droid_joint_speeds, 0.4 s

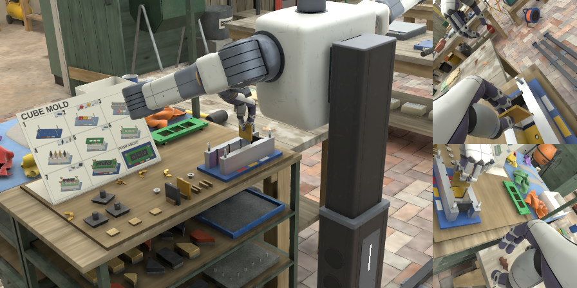R joints 6 104 -36 120 114 -23 -37, 396 -378 202, 0 0 -100, 74 67 0, 36, tips 15 21 124, 24 72 125, 6 73 125, -10 40 66, -21 39 60. L joints 65 18 -91 102 65 -49 -1, 412 -115 141, 2 -2 -100, -7 100 -2, 2, tips 15 -39 125, 24 -55 126, 7 -56 125, -10 -43 56, -22 -42 51. Torso joints 818. Base. Camera -837 1092 861, 69 -59 -41, -67 -75 -4

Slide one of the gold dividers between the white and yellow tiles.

[-0.01, 0.00, 0.01, 0.01, -0.01, 0.00, 0.01, 0.63, 0.000, 0.000, 0.000, 0.000, 0.000, 0.000, 0.000, 0.000, 0.000, 0.000, 0.000, 0.000, 0.000, 0.000, 0.000, -0.03, 0.00, -0.02, -0.03, -0.03, 0.03, -0.02, 1.00, 0.000, 0.000, 0.000, 0.000, 0.000, 0.000, -0.001, 0.003, -0.002, 0.000, 0.000, 0.000, 0.000, 0.000, 0.000, 0.000, 0.000, 0.000, 0.000]
